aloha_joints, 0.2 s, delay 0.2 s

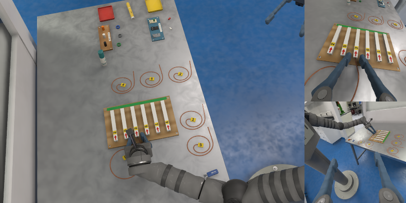R joints -6 49 35 122 -97 116 -82, 349 -306 286, 17 89 -43, 98 -21 -6, 124. L joints 49 23 -23 46 -126 77 -88, 756 239 26, 43 -62 -65, -82 -57 0, 28. Camera 340 752 1326, 28 -45 -85, -91 -42 -8
[0.857, 0.400, -0.400, 0.796, -2.200, 1.350, -1.533, 0.23, -0.097, 0.857, 0.613, 2.134, -1.687, 2.019, -1.425, 1.00]

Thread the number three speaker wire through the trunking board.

[0.711, 0.464, -0.315, 1.013, -2.165, 1.299, -1.436, 0.23, -0.097, 0.857, 0.613, 2.135, -1.687, 2.019, -1.424, 1.00]
